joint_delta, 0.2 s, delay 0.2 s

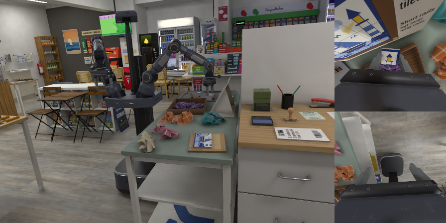R joints -46 35 -18 83 -7 74 33, 445 5 306, 0 0 -100, 0 -100 0, 110. L joints 81 26 -25 80 18 57 -46, 2 694 148, 0 0 -100, 89 -46 0, 49. Torso joints 558. Base. Camera 1870 977 576, -90 -32 -28, -31 95 -8

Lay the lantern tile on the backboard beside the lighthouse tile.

R500499500501500500500500 L500500500500500500500494 B629500499
